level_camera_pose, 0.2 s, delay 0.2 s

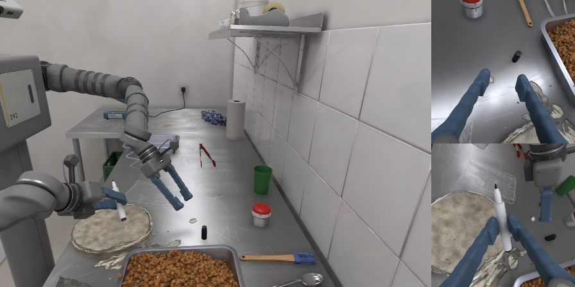R -264 428 653, 32 54 77, 85 -52 1, 14. L -92 473 739, 61 75 -26, -36 -4 -93, 47. Camera 565, 1 35 94, 100 -3 0
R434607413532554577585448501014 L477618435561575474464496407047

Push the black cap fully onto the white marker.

R434607413532554577585448500000 L485622424563571467453500412047
